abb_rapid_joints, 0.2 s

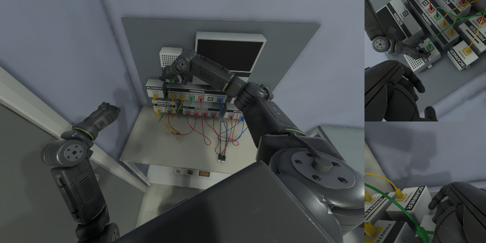R joints 68 40 -59 78 65 -56 -36, 686 -220 1204, 42 -25 -87, 52 85 0, 30, tips 13 10 91, 13 69 91, 5 37 62, -9 34 55, -18 33 50. L joints 11 2 -6 130 33 -62 -102, 540 97 1265, 98 5 -18, -5 100 0, 14, tips 14 -21 90, 14 -58 91, 5 -37 62, -8 -34 55, -18 -33 50. Torso joints 940. Base. Head -25 52. Camera 123 -33 1603, 56 -26 -79, -42 -91 0
T_ROB_R: MoveAbsJ [67.6,40.1,-59.1,78.1,64.6,-55.7,-36.1], vmax, fine, tool0;
T_ROB_R: g_MoveTo 30.0;
T_ROB_R: Set_thumb [13.2,9.9,90.7];
T_ROB_R: Set_index [12.8,68.6,91.2];
T_ROB_R: Set_middle [5.4,36.5,62.4];
T_ROB_R: Set_ring [-8.6,33.6,55.4];
T_ROB_R: Set_little [-18.0,32.9,49.9];
T_ROB_L: MoveAbsJ [10.5,1.7,-6.1,130.2,33.1,-62.3,-101.8], vmax, fine, tool0;
T_ROB_L: g_MoveTo 13.9;
T_ROB_L: Set_thumb [14.1,-20.8,90.4];
T_ROB_L: Set_index [14.1,-58.1,91.4];
T_ROB_L: Set_middle [5.2,-36.6,62.2];
T_ROB_L: Set_ring [-8.1,-34.0,55.0];
T_ROB_L: Set_little [-17.9,-32.9,49.9];
Set_torso [940.4];
Set_base [0.0,0.0,0.0];
Set_head [-24.9,52.0];

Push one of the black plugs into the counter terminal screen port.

T_ROB_R: MoveAbsJ [68.1,44.0,-60.2,89.3,64.3,-59.8,-26.6], vmax, fine, tool0;
T_ROB_R: g_MoveTo 29.8;
T_ROB_R: Set_thumb [13.1,9.6,90.4];
T_ROB_R: Set_index [12.6,68.6,91.1];
T_ROB_R: Set_middle [5.5,36.2,62.1];
T_ROB_R: Set_ring [-8.6,33.6,55.3];
T_ROB_R: Set_little [-18.0,32.4,50.4];
T_ROB_L: MoveAbsJ [10.7,1.7,-6.1,130.3,33.0,-62.5,-101.7], vmax, fine, tool0;
T_ROB_L: g_MoveTo 14.3;
T_ROB_L: Set_thumb [13.7,-21.2,90.0];
T_ROB_L: Set_index [14.1,-57.9,91.3];
T_ROB_L: Set_middle [5.2,-36.6,62.4];
T_ROB_L: Set_ring [-8.1,-34.8,54.2];
T_ROB_L: Set_little [-17.8,-32.9,50.0];
Set_torso [939.3];
